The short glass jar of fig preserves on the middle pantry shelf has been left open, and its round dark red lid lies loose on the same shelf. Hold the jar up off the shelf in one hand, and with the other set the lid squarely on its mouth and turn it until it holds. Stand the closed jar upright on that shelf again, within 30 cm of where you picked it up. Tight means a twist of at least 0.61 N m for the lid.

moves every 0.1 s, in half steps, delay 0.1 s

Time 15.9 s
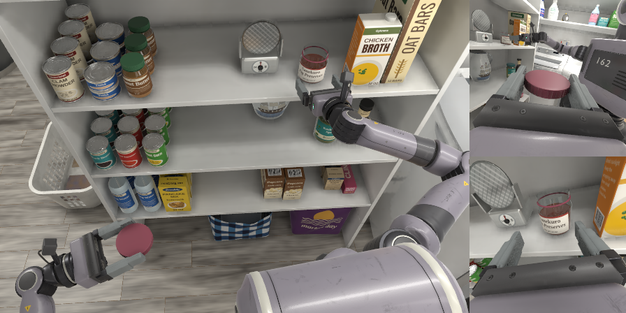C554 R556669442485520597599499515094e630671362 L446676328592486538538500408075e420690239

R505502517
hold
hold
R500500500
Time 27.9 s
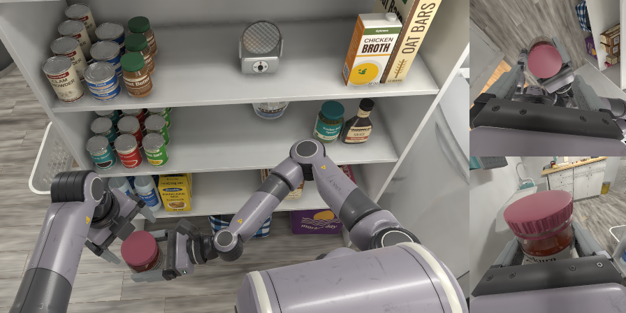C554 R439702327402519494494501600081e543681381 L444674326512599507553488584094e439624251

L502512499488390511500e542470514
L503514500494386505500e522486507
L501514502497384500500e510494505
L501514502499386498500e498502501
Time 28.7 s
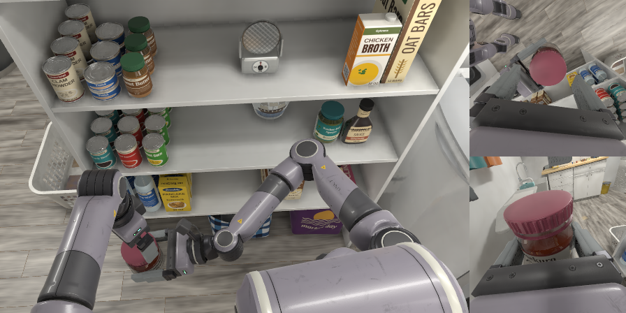C554 R439702327402519494494501600081e543681381 L444679326501600501417500556094e448617254

L500502500499466498500
hold
hold
hold
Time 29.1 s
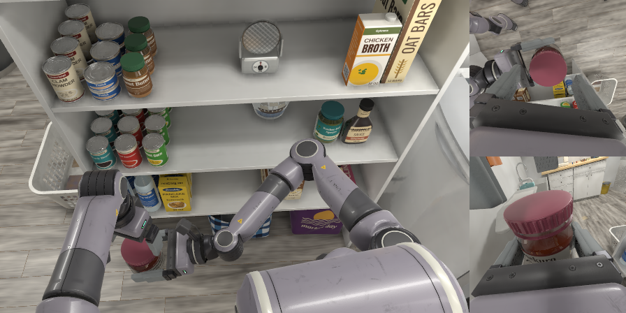C554 R439702327402519494494501600081e543681381 L444679326501600501405501531094e450616255

L500514500
L498528501
L497532500498500501500
L498526501
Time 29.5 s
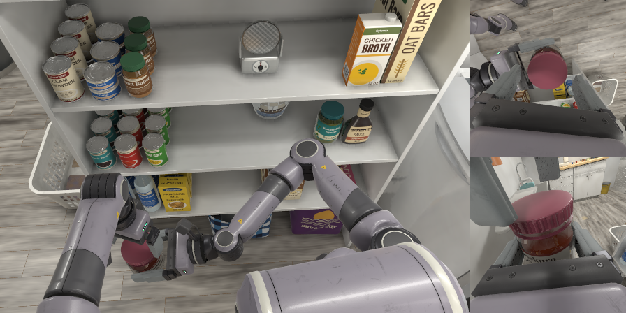C554 R439702327402519494494501600081e543681381 L444683327501600501405501531094e449617255

L500520500
L500514500500500500476
L500508500
hold
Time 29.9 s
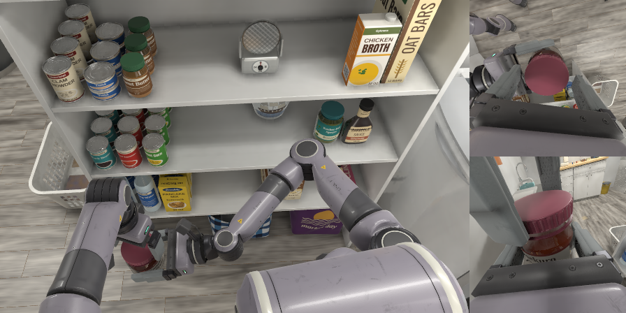C554 R439702327402519494494501600081e543681381 L444687327500600500405500531094e449618256

hold
hold
hold
L500498500500504500492
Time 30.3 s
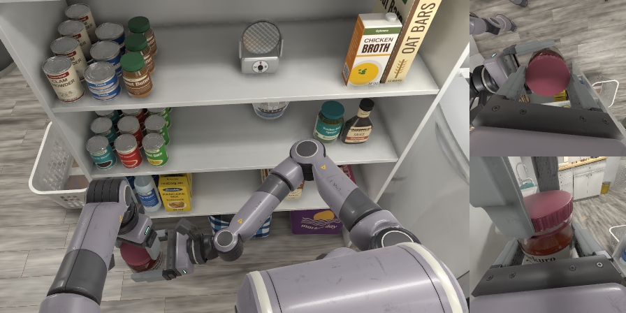C554 R439702327402519494495501600081e543681381 L444687327501600500405500531076e449618256

L500500500500526500500
L500500500500552500500
L500500500502582499500
R502498499501498502500 L500500500502602499500
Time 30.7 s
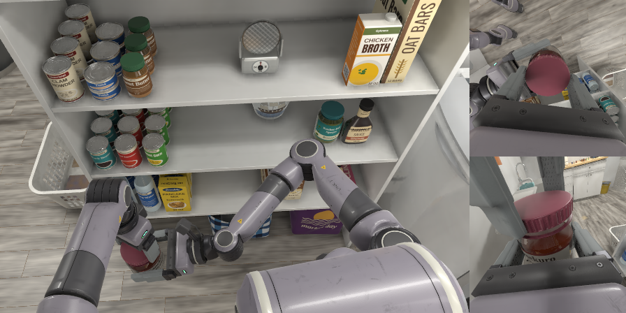C554 R439702327402519495495501600081e543681381 L444687327501600500415500553076e447619256

L502500499502612499500
L502500499501616502500
L502500499500616500500
L500500500500616500500e483520502
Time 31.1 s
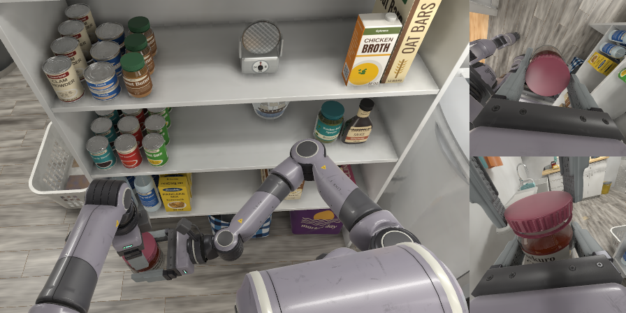C554 R439702327402518494494502600081e544681381 L444687327500600501479499598076e441624255

L499500498500614500500
L499500498500616500500
L500500497498616501500
L500502500498616501500
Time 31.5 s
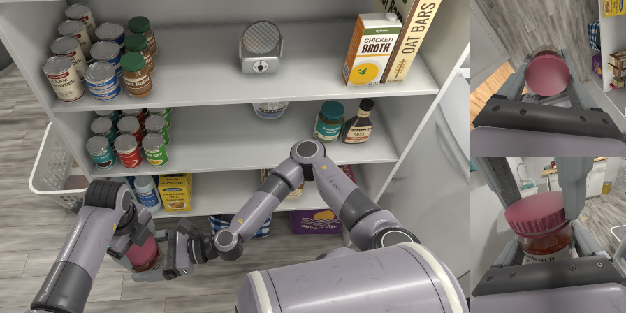C554 R439702327402518494494502600081e544681381 L444687327501600501557498582076e437628254

L500502500498616501500
L499500498500614500500
L499500498501614502500e490516501
L499500498501616502500
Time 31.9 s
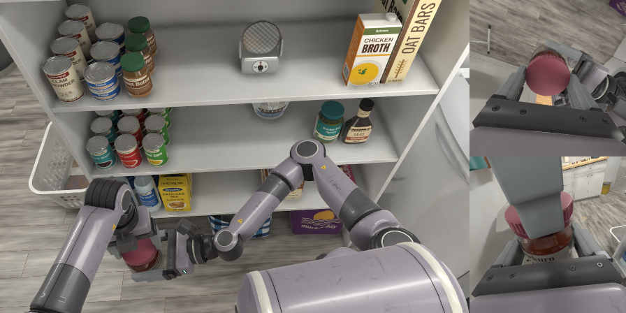C554 R438702327402518494494501600081e543681381 L444687327501600500599499514076e434634255

L500500500501616502500
L500502500501616502500
L498500501503616500500
L500500500503616500500e493514501
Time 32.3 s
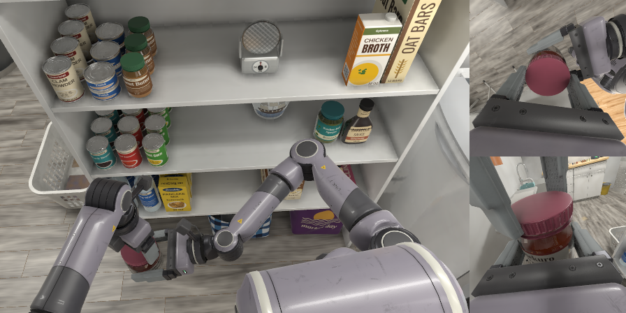C554 R439702327402518494494500600081e543681381 L444687327501600500578499437076e432638256

L500500500503614500500
L500500500503614500500
L498500501503604500500
L498500501503592500500
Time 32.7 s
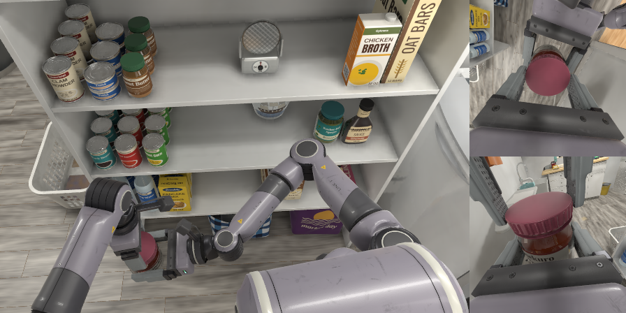C554 R439702327402518494494500600081e543681381 L444688327501600500508499400076e430641256

L500500500503574500500
L504500499502556499500
R499498498496496501490 L506496500502534499500
L506494500
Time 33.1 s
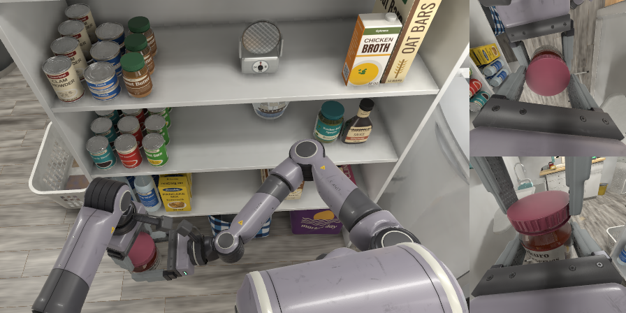C554 R439702327402518496496500600079e543681380 L443688327500600499465499406076e430643257

R499498498497494500500 L506494500
L506494500503506497500
hold
hold
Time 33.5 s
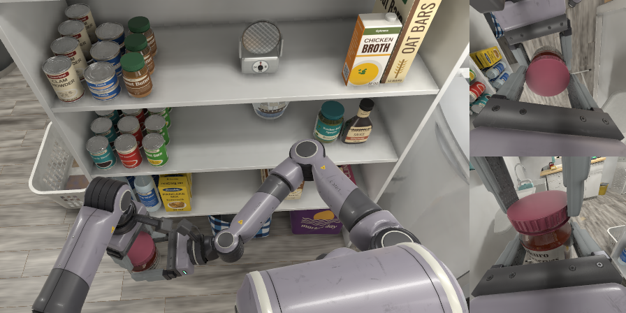C554 R439702328402518496496500600079e543681380 L443687327500600500463500407075e430643257

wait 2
L502500499502512499490
L497502500502518499500
L497504500502528499500
L497502500502534499500e497500497
